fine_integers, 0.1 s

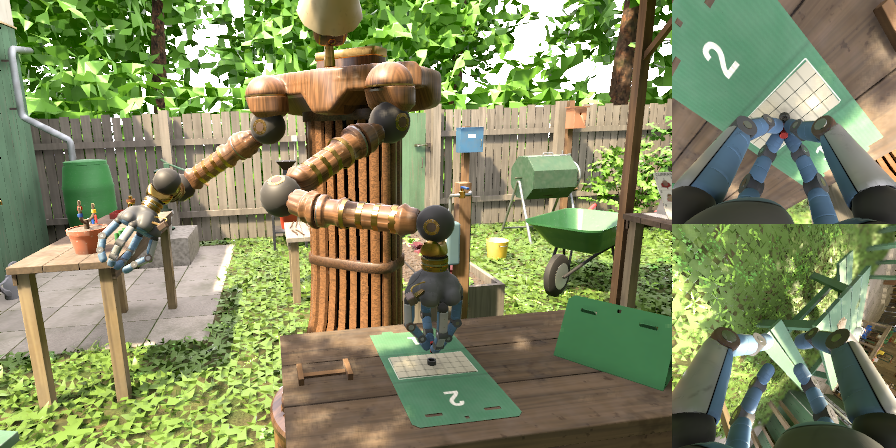R 657 -365 189, 63 -13 -77, 45 -74 50, 50, tips 0 -35 179, 35 0 179, 0 35 179, -35 0 179. L 462 520 58, 0 0 -100, 63 -78 0, 9, tips 0 14 178, 15 0 179, 0 -14 179, -13 0 179. Base. Camera 1403 843 552, -83 -51 -21, -52 86 -3
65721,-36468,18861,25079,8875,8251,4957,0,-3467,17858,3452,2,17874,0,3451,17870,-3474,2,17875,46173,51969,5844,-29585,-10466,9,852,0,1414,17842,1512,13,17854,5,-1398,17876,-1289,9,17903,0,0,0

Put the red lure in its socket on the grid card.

65724,-36433,18871,25075,8877,8247,4980,0,-3487,17864,3427,2,17888,0,3489,17884,-3513,2,17889,46268,51929,5425,-29567,-10466,-4,0,0,939,17581,778,-4,17496,-8,-557,17464,-441,-1,17481,6,2,1
